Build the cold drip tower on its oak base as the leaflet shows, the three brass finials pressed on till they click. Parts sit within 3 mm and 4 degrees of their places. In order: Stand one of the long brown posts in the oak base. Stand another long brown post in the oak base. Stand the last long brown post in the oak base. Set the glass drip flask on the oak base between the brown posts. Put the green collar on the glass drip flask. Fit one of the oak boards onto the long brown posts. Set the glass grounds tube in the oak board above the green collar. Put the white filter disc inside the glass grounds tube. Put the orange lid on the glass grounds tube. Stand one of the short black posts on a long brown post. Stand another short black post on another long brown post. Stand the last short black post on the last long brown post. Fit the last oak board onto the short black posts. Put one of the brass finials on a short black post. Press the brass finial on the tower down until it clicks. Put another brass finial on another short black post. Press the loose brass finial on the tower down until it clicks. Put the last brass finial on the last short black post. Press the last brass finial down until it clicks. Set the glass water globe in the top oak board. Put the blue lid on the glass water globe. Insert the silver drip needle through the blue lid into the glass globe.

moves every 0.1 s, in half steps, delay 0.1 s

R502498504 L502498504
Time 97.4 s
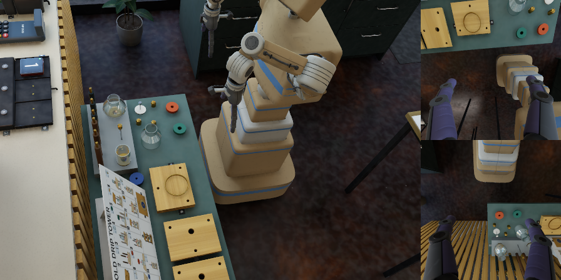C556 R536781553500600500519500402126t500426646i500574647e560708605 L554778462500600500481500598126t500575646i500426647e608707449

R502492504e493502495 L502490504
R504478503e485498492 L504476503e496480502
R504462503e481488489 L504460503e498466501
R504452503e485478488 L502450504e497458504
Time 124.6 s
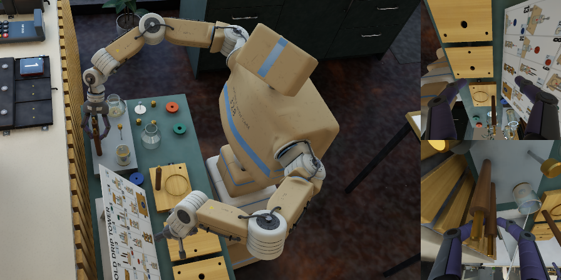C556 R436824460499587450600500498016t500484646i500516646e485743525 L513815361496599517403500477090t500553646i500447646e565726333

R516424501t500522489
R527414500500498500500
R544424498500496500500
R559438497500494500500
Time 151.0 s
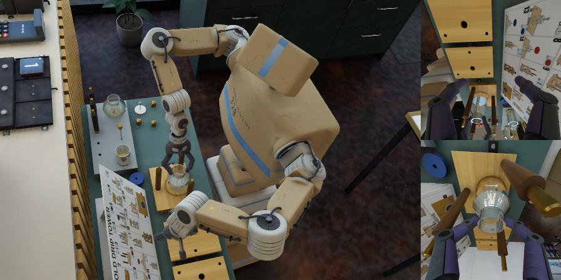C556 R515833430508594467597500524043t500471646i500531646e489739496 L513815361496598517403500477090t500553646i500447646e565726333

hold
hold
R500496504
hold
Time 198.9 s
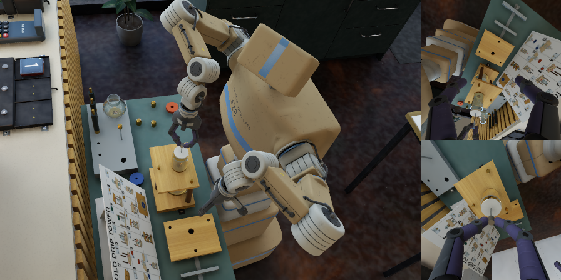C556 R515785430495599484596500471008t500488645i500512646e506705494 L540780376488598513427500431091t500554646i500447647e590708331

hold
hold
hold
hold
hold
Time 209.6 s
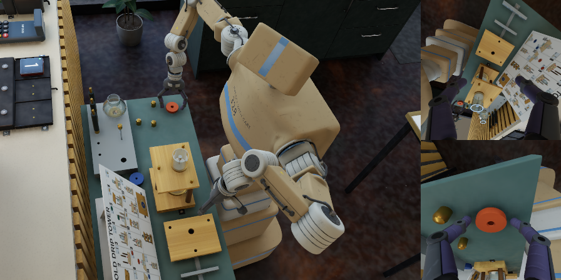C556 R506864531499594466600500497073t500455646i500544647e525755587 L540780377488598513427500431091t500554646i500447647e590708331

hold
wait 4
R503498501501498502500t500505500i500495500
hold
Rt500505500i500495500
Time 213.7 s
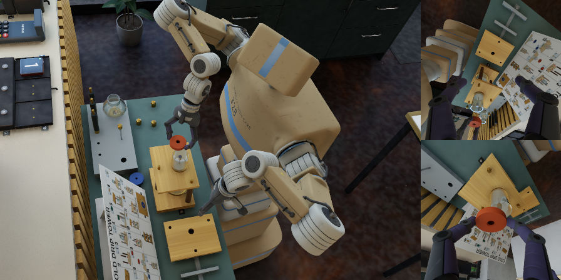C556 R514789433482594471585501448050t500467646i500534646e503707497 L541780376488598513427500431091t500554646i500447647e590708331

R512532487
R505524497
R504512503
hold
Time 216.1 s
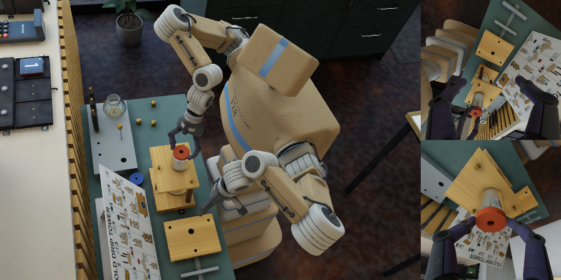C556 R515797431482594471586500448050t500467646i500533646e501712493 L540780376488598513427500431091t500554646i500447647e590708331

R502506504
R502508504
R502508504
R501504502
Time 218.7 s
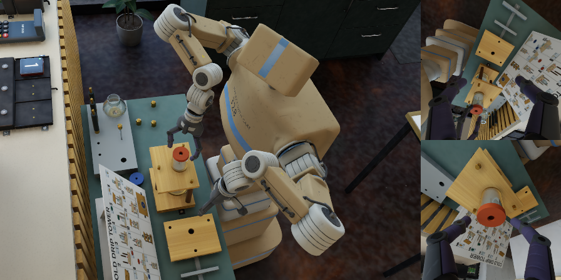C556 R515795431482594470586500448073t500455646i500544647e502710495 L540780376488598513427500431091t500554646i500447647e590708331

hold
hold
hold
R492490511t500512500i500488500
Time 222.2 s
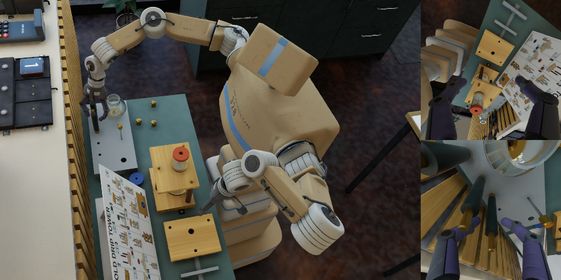C556 R429833488490594468596500472038t500473646i500527647e485746532 L540780377488598513427500431091t500554646i500447647e590708331

hold
hold
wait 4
R502500499
R504502498
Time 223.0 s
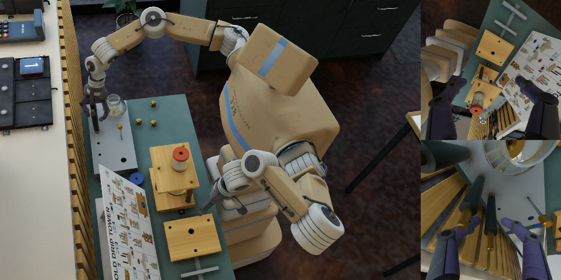C556 R429833488490594468596500472038t500473646i500527647e485746532 L540780377488598513427500431091t500554646i500447647e590708331

hold
R503498501
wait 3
Rt500505500i500495500
hold
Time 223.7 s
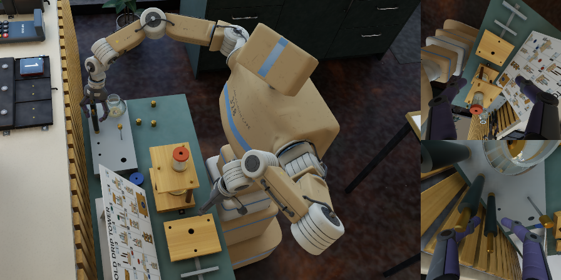C556 R429833488490594468596500472038t500473646i500527647e485746532 L540780377488598513427500431091t500554646i500447647e590708331

Rt500506500i500495500
Rt500505500i500495500
Rt500505500i500495500
Rt500505500i500495500
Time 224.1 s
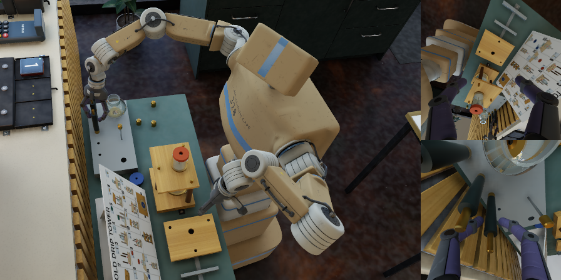C556 R429833488490594468596500472024t500480646i500521647e485746532 L540780377488598513427500431091t500554646i500447647e590708331

Rt500505500i500495500
Rt500501500i500499500
Rt500509496i500487495
Rt500517492i500474488
Rt500523488i500466482
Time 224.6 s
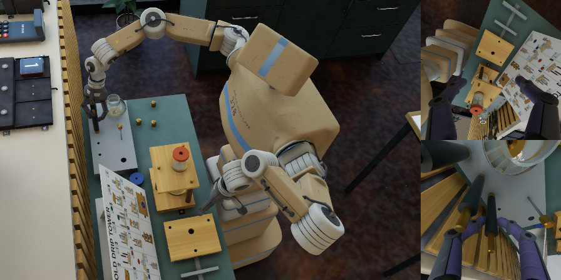C556 R429833488490594468596500472017t500484646i500517646e485746532 L540780377488598513427500431091t500554646i500447647e590708331

hold
R504490500t500523489i500467482
R503480501t500522489
R503468501
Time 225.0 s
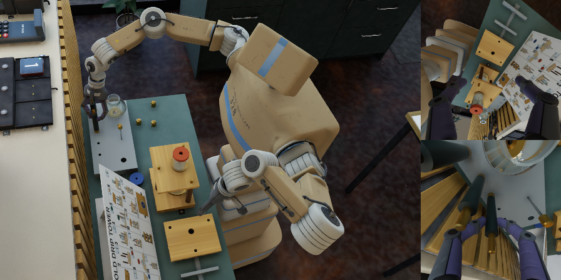C556 R429832488490594467596500472015t500485645i500517646e485745532 L540780377488598513427500431091t500554646i500447647e590708331

R504454500
R512440492
R527428478e507452505
R546430459
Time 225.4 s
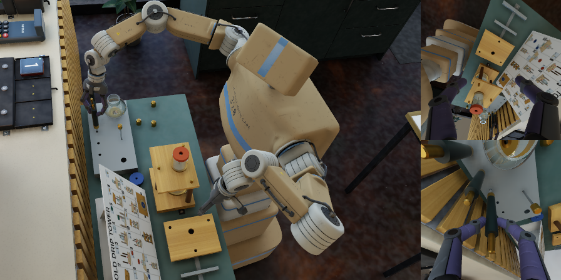C556 R432820485490594467596501472015t500485645i500517646e486737535 L540780377488598513427500431091t500554646i500447647e590708331

R563444443499500498500
R572454435
R577456430
R578456432
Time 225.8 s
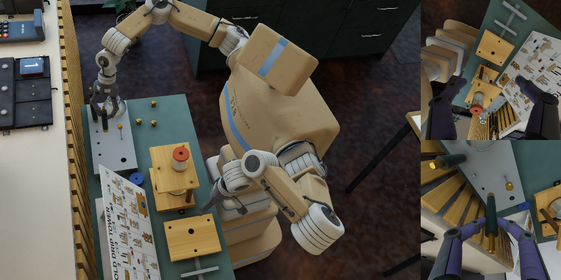C556 R446809472490594467596501471015t500485645i500517646e488731536 L540780377488598513427500431091t500554646i500447647e590708331

R579456434499502498500
R576454437499508498500e504470469
R579452438499514498500e507464461
R579452440501518497500
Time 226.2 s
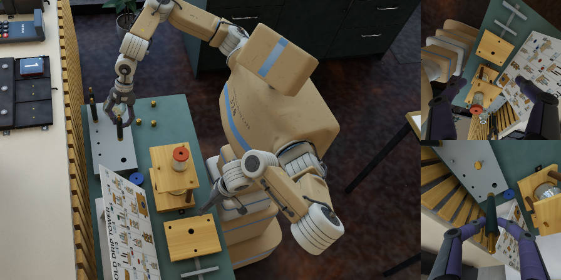C556 R462800457488594468594500465015t500485645i500517646e489724530 L540780377488598513427500431091t500554646i500447647e590708331

R581450439499520498500
R579456440499520498500
R581460434500520500500
R579466434500516500500
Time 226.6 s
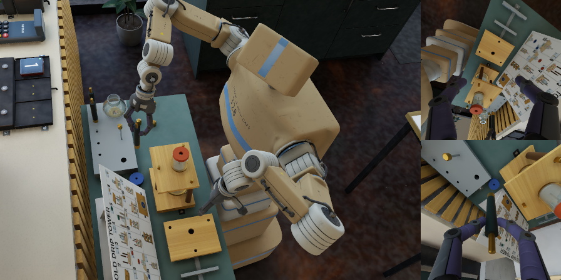C556 R480790443483594470587501451015t500485645i500517646e492716517 L540780377488598513427500431091t500554646i500447647e590708331

R575474435499508498500
R568484439499504498500e527480428
R556492447
R540500464
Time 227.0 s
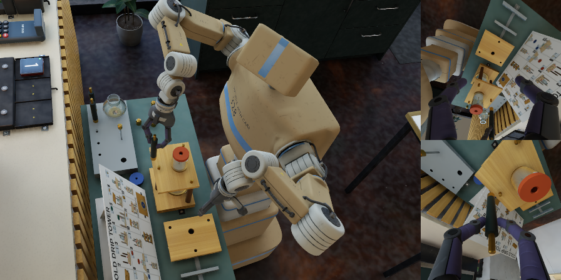C556 R494787429482594471585500447015t500485645i500517646e498712501 L540780376488598513427500431091t500554646i500447647e590708331

R520510486
R509510496
R503504501
hold
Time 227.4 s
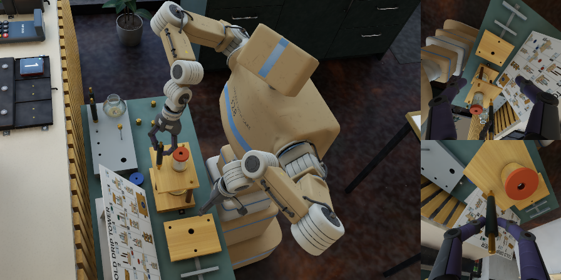C556 R497789426482594471585500447015t500485645i500517646e498713498 L540780377488598513427500431091t500554646i500447647e590708331

R502498504
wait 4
R500496504
R500498504
R500498504
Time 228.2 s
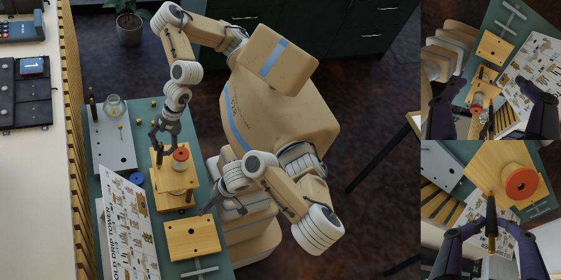C556 R497789427482594471585500448015t500485645i500517646e498713499 L540780376488598513427500431091t500554646i500447647e590708331

hold
hold
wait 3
R504500503
R504502503
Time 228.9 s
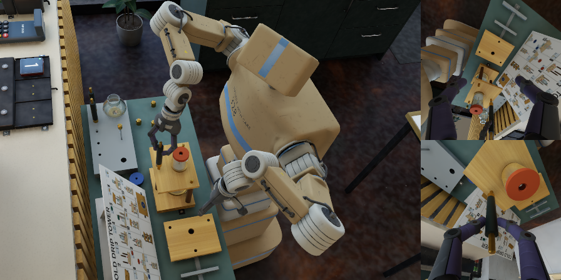C556 R497789427482594471585500448015t500485645i500517646e498713499 L540780376488598513427500431091t500554646i500447647e590708331

R504502503
R503502501
R503504501
R502504504
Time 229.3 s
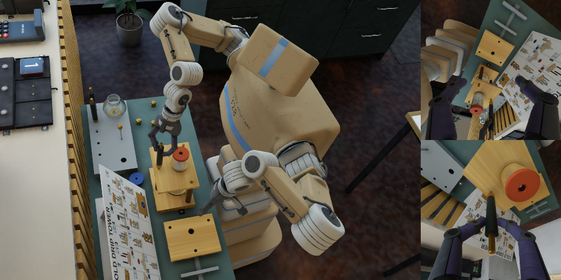C556 R497791427482594471585500448015t500485645i500517646e498714498 L540780376488598513427500431091t500554646i500447647e590708331

R502504504
R502506504
R502510504
R502512504
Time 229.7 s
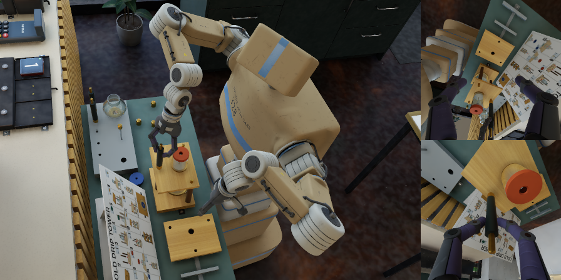C556 R497793427482594471585500448015t500485645i500517646e497715498 L540780376488598513427500431091t500554646i500447647e590708331

R501514502
R501512502
R502506504
hold
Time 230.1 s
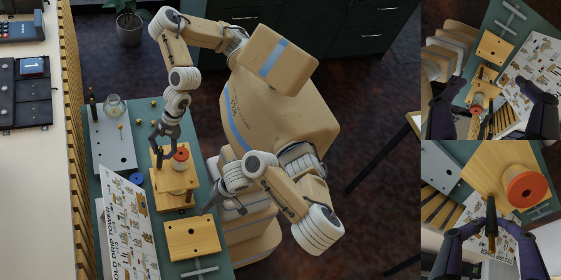C556 R497796427482594470585500448015t500485645i500517646e496717497 L540780376488598513427500431091t500554646i500447647e590708331

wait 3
Rt500511496i500482493
Rt500499500i500499500
Rt500498500i500502500
Rt500497500i500504500
Rt500491500i500509500
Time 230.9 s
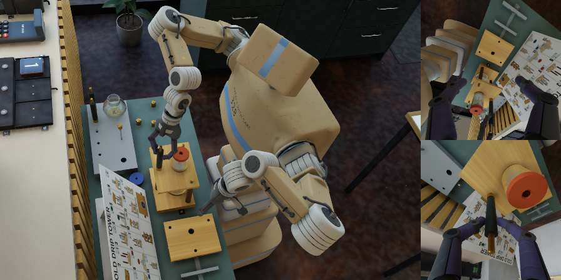C556 R497796427482594470585500448020t500482646i500519646e496717497 L540780376488598513427500431091t500554646i500447647e590708331

Rt500489500i500510500
Rt500492500i500506500
Rt500497500
hold
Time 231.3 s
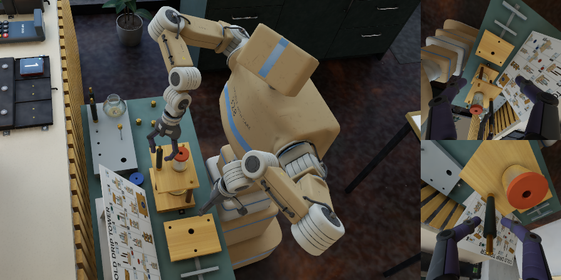C556 R497796427482594471585500448039t500472646i500527646e496717497 L540780376488598513427500431091t500554646i500447647e590708331

hold
R501490502
R501476502
R502452504
R502422504
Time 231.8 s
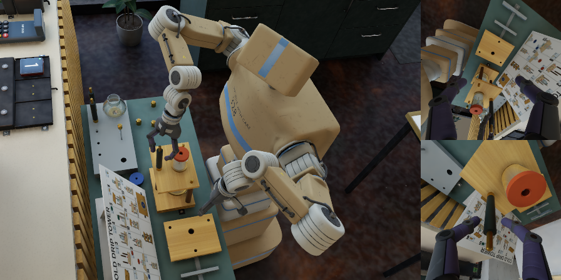C556 R497792427482594471585500448039t500472646i500527646e498714498 L540780376488598513427500431091t500554646i500447647e590708331

R495416512e523454520
R481428525e522452534
R465462547e505472549
R447496567e483500564
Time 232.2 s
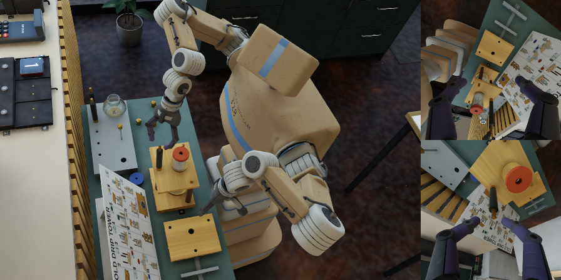C556 R494777430482594470585500448039t500472646i500527646e501705507 L541780376488598513427500431091t500554646i500447647e590708331

R436520577e473520572
R431528582e472528574
R432532583500498500500e477532574
R433536581500496500500
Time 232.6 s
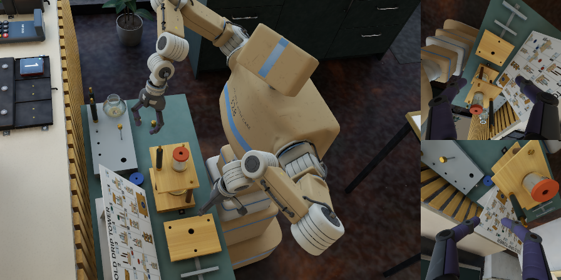C556 R479781447482594470585499448039t500472646i500527646e496710524 L540780377488598513427500431091t500554646i500447647e590708331

R430540580501492502500
R430542578501486502500
R431542573500484500500
R430546574501484502500
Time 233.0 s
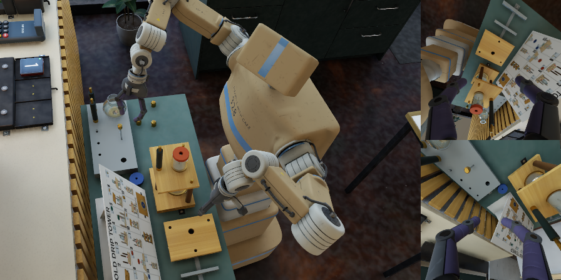C556 R464791464485594469589499455039t500472646i500527646e493719538 L540780377488598513427500431091t500554646i500447647e590708331

R428546574501484502500
R428544574501484502500
R431542573501484502500
R430540574501488502500
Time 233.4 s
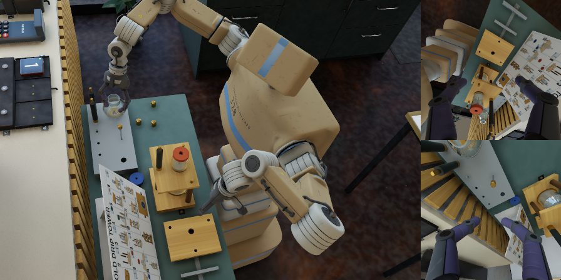C556 R448801480489594467594499467039t500472646i500527646e491727544 L540780377488598513427500431091t500554646i500447647e590708331

R427540573501492502500
R430540569
R438544563
R450552552
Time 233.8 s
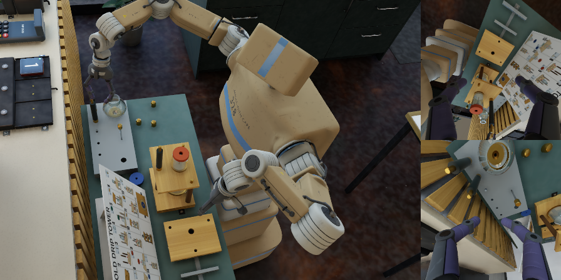C556 R432811496492594467596499472039t500472646i500527646e488734540 L540780377488598513427500431091t500554646i500447647e590708331

R469564531
R488580513
R500576500
R503554496
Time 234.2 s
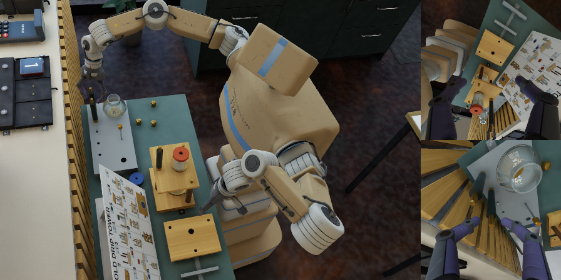C556 R426827502491594467596499472039t500472646i500527646e486744537 L540780377488598513427500431091t500554646i500447647e590708331

R503530496
hold
hold
R504496500
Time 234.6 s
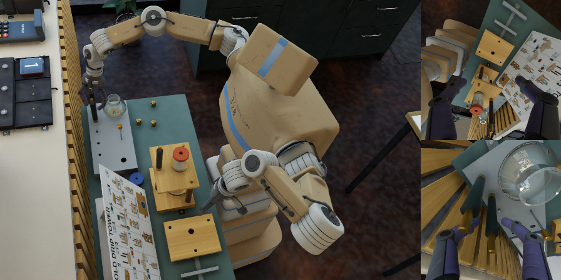C556 R426833502491594467596499472039t500472646i500527646e486747536 L540780377488598513427500431091t500554646i500447647e590708331

hold
hold
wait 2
R505496497
hold
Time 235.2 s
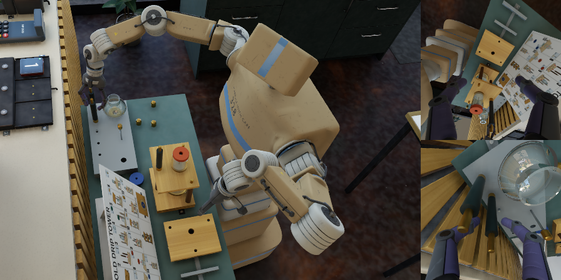C556 R426833502491594467596500472039t500472646i500527646e486747537 L540780377488598513427500431091t500554646i500447647e590708331

hold
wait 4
R504498498t500504500i500495500
R503500496
Rt500504500
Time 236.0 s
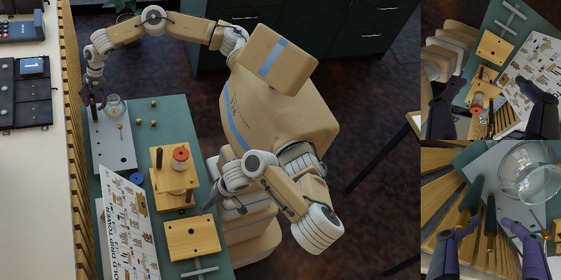C556 R426833501491594467596500471033t500475646i500524646e486747536 L540780377488598513427500431091t500554646i500447647e590708331

R504498500t500504500i500495500
Rt500504500i500496500
Rt500504500i500495500
Rt500504500i500495500
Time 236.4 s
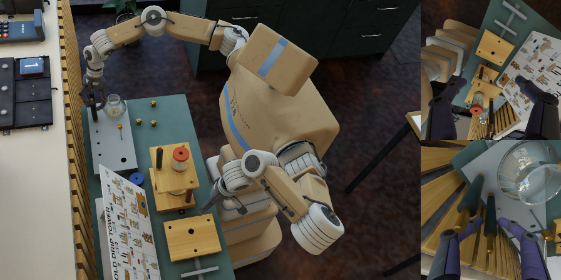C556 R426833501491594467596500472023t500480646i500519646e486747536 L540780377488598513427500431091t500554646i500447647e590708331

Rt500504500i500495500
Rt500504500i500495500
R504494500t500504498i500493497
R504486500t500513495i500480491
R503476501t500521490i500469483
